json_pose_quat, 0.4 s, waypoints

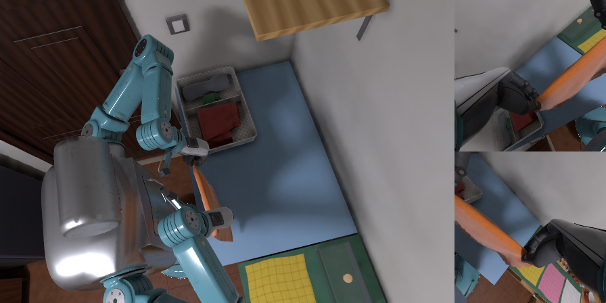R 306 -134 1247, -23 0 -97, 97 0 -23, 2, tips 13 34 125, 20 50 125, 5 52 126. L 304 69 1243, -23 0 -97, -97 0 23, 2, tips 18 -34 125, 25 -51 125, 4 -52 124. Base. Camera 363 -256 2044, 5 37 -93, 95 -32 -7
{"right": {"position": [0.306, -0.134, 1.247], "rotation": [0.080, -0.703, -0.702, 0.080], "gripper": 0.002, "thumb": [0.013, 0.034, 0.125], "index": [0.020, 0.050, 0.125], "middle": [0.005, 0.052, 0.126]}, "left": {"position": [0.304, 0.069, 1.243], "rotation": [0.080, 0.704, -0.701, -0.082], "gripper": 0.002, "thumb": [0.018, -0.034, 0.125], "index": [0.025, -0.051, 0.125], "middle": [0.004, -0.052, 0.124]}, "base": [0.000, 0.000, 0.000]}

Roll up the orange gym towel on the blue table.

{"right": {"position": [0.298, -0.134, 1.253], "rotation": [0.087, -0.702, -0.701, 0.087], "gripper": 0.000, "thumb": [0.018, 0.065, 0.112], "index": [0.019, 0.033, 0.117], "middle": [0.005, 0.041, 0.120]}, "left": {"position": [0.295, 0.069, 1.249], "rotation": [0.085, 0.703, -0.701, -0.089], "gripper": 0.000, "thumb": [0.018, -0.063, 0.112], "index": [0.019, -0.036, 0.118], "middle": [0.005, -0.045, 0.121]}}
